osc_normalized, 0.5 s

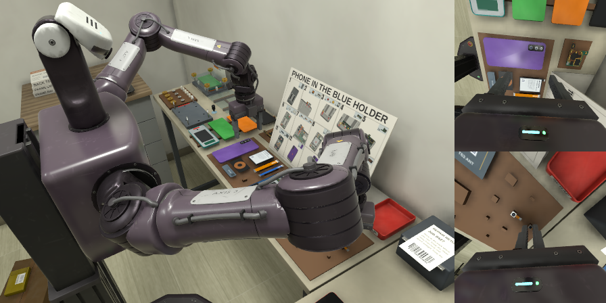R 508 -275 37, 0 0 -100, 71 -70 0, 10. L 527 222 97, 0 0 -100, 100 0 0, 81. Base. Camera 75 -651 723, 31 75 -58, 88 -45 -11

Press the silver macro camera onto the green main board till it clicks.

[-0.001, -0.004, -0.049, -0.011, 0.008, 0.001, 0.82, 0.000, 0.000, 0.000, 0.000, 0.000, 0.000, -0.47, 0.000, 0.000, 0.000]
